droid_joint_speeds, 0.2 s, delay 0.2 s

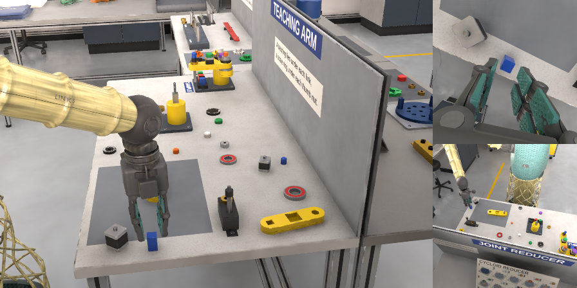R joints 135 59 26 114 -79 -60 -60, 646 -424 71, 1 -1 -100, 99 17 1, 33. Torso joints 659. Base. Camera 699 -1199 652, 9 88 -47, 99 -12 -2

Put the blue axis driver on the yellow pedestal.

[-0.12, -0.07, -0.05, -0.02, -0.06, 0.14, 0.24, 0.70, 0.000, 0.000, 0.000, 0.00]
